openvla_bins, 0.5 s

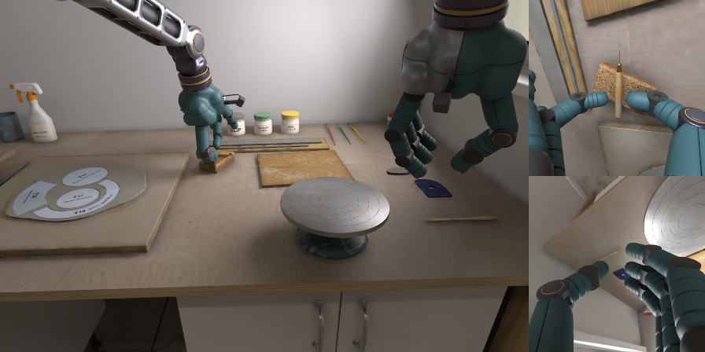R 309 -37 601, 20 72 66, -84 -22 50, 29, tips 0 -30 232, 37 28 235, 0 27 235, -37 27 235. L -153 -73 1086, 12 75 65, -9 67 -74, 30, tips 0 31 208, 37 -147 220, 0 -27 210, -37 -149 219. Camera 464, -3 -89 -45

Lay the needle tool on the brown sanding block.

128 128 128 128 128 128 38 128 128 128 128 128 128 128 128 128 128 128 128 121 92 96 128 128 128 56 128 128 127 128 121 123 128 127 128 128 123 124
